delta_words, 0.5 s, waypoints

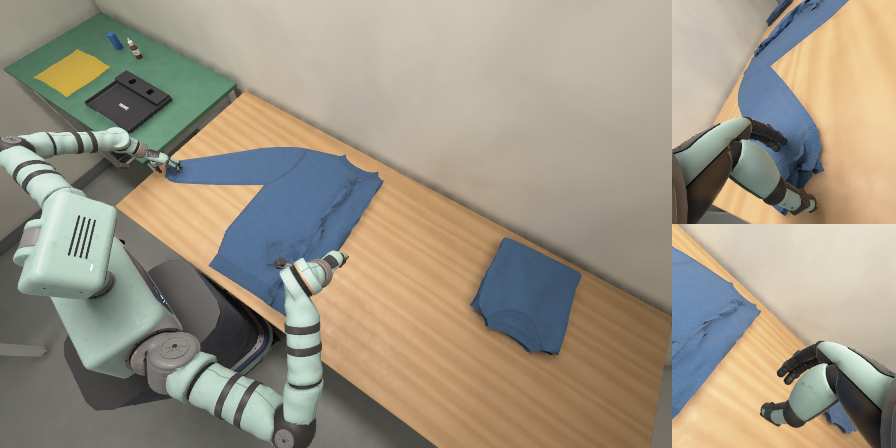R -5 766 232, 0 100 0, 69 0 72, 36, tips 12 15 104, 17 64 105, 3 63 105. L -679 1031 733, 0 100 0, -100 0 -9, 68, tips 13 1 105, 18 -79 106, 3 -80 105. Base. Camera 1048, 1 90 43, 100 -1 0

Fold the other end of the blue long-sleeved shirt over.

R right 0 open 1i500500499 L left 1 down 5 tipaway 0 close 2t500498500i499501500m501503501 B500500500
